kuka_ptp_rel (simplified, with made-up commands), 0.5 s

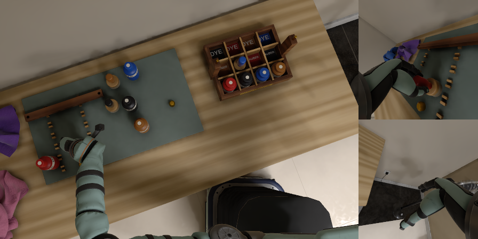R joints 126 121 -97 130 -124 89 -152, 418 -404 1053, 0 0 -100, 96 -30 0, 81, tips 13 -10 103, 18 89 104, 3 90 105. L joints 48 116 -73 94 86 -59 111, 363 697 875, 0 0 -100, -17 -98 0, 22, tips 13 -20 105, 18 -56 105, 4 -53 105. Torso joints 180. Base. Camera 315 356 1978, 12 0 -99, 1 -100 0

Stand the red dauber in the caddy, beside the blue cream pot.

R: PTP_REL {A1 0.00, A2 0.06, A3 0.00, A4 0.02, A5 0.01, A6 -0.01, A7 -0.03}
L: PTP_REL {A1 1.12, A2 2.50, A3 1.78, A4 0.56, A5 3.72, A6 -2.50, A7 -2.65}
L: GRIP(5.3)
L: SET_thumb({thumb_x 0.0, thumb_y -5.6, thumb_z -1.0})
L: SET_index({index_x -1.0, index_y 4.3, index_z -1.0})
L: SET_middle({middle_x 0.1, middle_y 0.1, middle_z -0.6})
